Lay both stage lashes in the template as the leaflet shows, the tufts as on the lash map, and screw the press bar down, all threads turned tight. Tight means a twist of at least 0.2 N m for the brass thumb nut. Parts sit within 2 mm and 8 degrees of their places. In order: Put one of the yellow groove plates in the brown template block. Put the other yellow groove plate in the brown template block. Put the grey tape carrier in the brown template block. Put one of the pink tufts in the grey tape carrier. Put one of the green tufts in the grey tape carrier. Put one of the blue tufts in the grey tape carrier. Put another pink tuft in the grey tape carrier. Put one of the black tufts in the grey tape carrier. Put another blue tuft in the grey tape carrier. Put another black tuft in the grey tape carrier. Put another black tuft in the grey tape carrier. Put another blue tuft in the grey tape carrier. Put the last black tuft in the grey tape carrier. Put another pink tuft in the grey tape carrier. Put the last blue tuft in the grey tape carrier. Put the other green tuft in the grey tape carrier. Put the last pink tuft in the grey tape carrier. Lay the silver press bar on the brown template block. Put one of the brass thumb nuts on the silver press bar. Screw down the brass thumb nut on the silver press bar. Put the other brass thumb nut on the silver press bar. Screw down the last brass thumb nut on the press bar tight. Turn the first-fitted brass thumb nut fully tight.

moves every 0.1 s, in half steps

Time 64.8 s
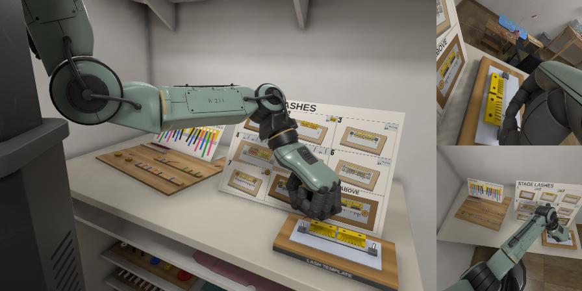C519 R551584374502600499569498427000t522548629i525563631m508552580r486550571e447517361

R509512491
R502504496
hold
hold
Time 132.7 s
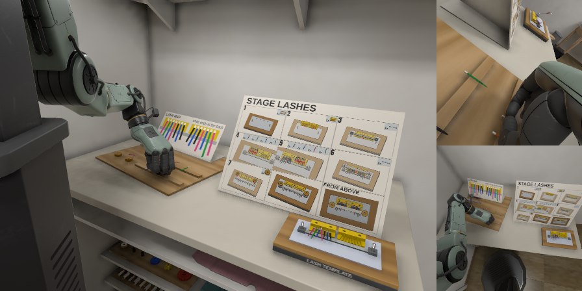C519 R455594448501600500576499436000t522547629i525565630m508552589r487548580e426515382

Rt500504500i500496500
Rt500501499i500498499r500500499
Rt501502498i501497499m500500497r500500497
Rm500500496r500500496
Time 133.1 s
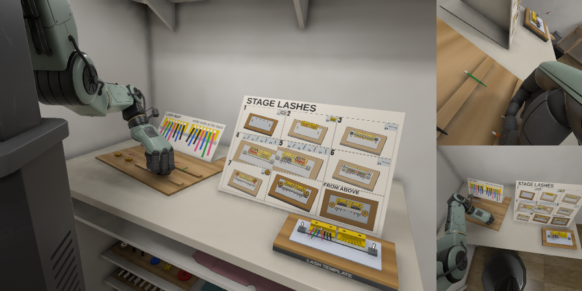C519 R455594448501600500576499436000t522547629i525564630m508552587r487548578e426515381

Rt501503498
Rm500500496r500500497
Rm500500496r500500497
R499498502
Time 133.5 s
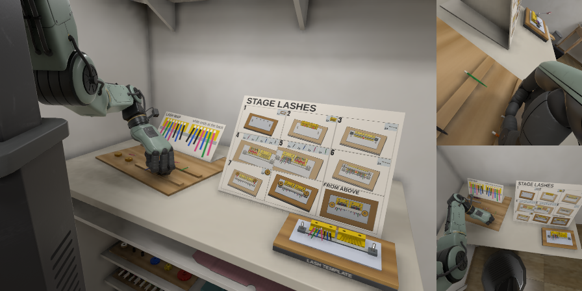C519 R455594448501600500576499436000t522547628i526564631m508552582r487548574e426515382

R500484500t500503499m500501497r500501498
R506466496
R529460479
R553466458r500501499
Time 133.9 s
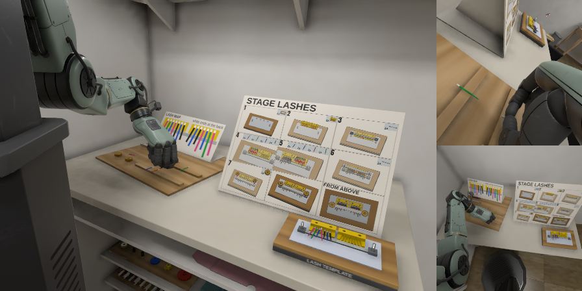C519 R459587445500600500577500436000t522548629i526564631m508553580r487549572e427516378

R576478440500502500500
R592488430500504500500
R597492428500504500500
R596492426498504499500
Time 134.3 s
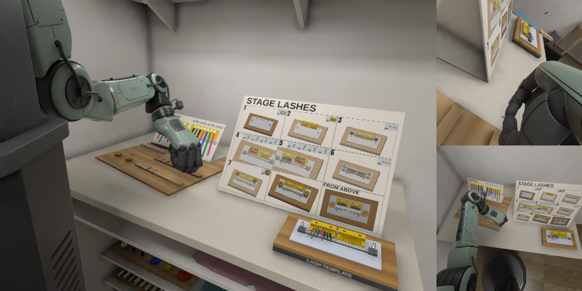C519 R479584430499600501575501434000t522548629i526564631m508553580r487550572e430518366

R596492426499504497500i500497498
R596492426499504497500
R596494426499504497500
R598496427499506497500
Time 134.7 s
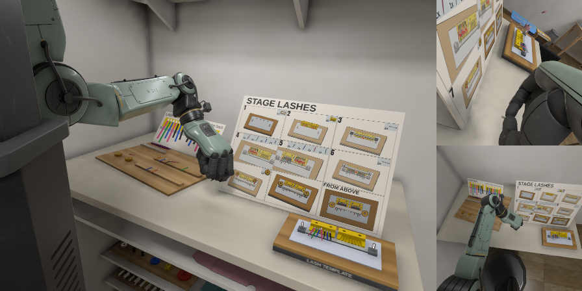C519 R501583414498600501573502432000t522547629i525564630m508553580r487550572e430519359

R599498425499506497500
R598498427499504497500
R596500426499504497500
R596502426499504497500
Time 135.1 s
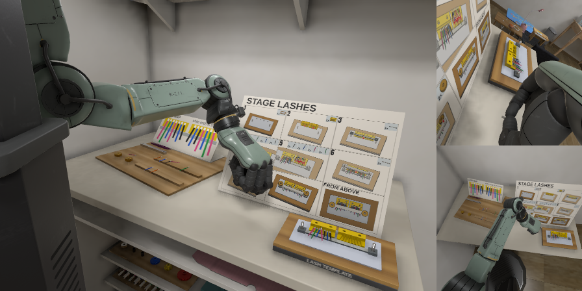C519 R523582397498600501570502429000t522547629i525564630m508553580r487550572e434519359

R598500427499504497500
R598500427499504497500
R598500427499504497500
R595500428499504497500
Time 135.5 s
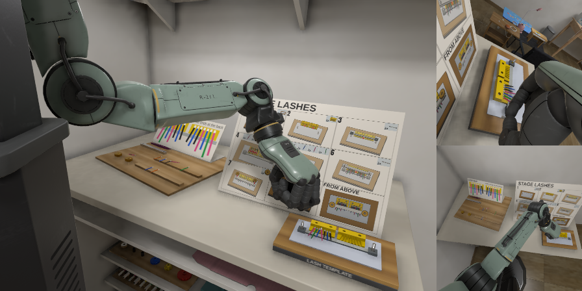C519 R545583381498600502568503427000t522547629i525564630m508553580r487550572e443518361

R588498433499504497500
R577500441
R566502451498502499500
R551504461
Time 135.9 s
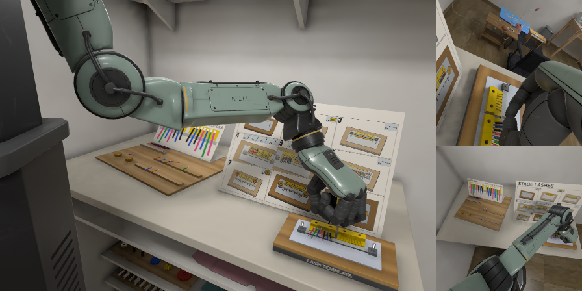C519 R561583369498600502567503426000t522547629i525564630m508553580r487550572e456515361

R533510474
R518516487
R507512495
hold
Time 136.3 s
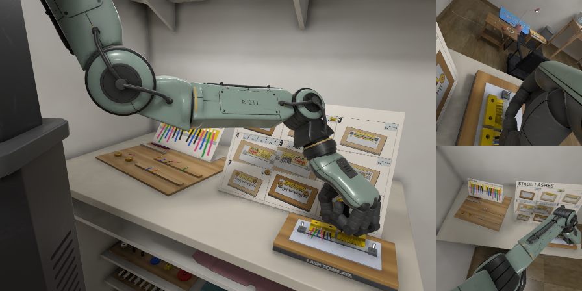C519 R565585366498600501567502426000t522547629i525564630m508553580r487550572e461513361

hold
hold
R499508502
R501516503498502499500
R502516501
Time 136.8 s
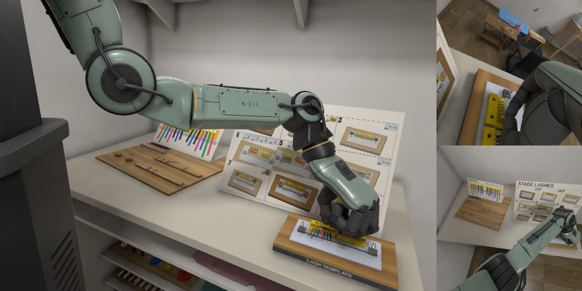C519 R565587366498600501567501425000t522547629i525564630m508553580r487550572e461513362

R502514501
R500512500
R498510499
Rt501504498i500498500
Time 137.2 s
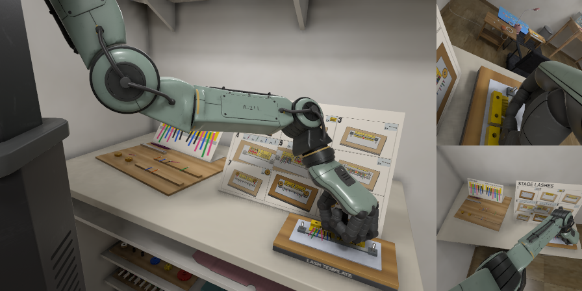C519 R565590366499600500566501425000t522547629i525564630m508553580r487550572e462512362

hold
hold
Rt500502499i500499499
Rt500499500i500500499
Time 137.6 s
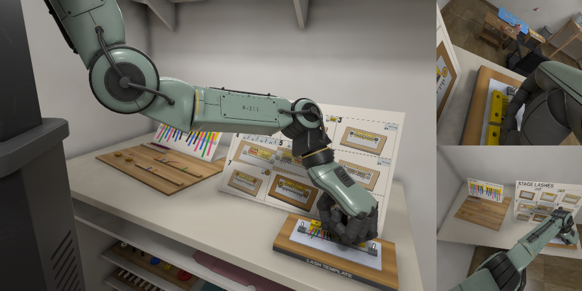C519 R565590366499600500566501425000t522548629i525564631m508553580r487550572e462512362

hold
Rt500497500i500502500m500500502r500499502
Rt500496500i499505500r500499505
Rm500501504r500499506
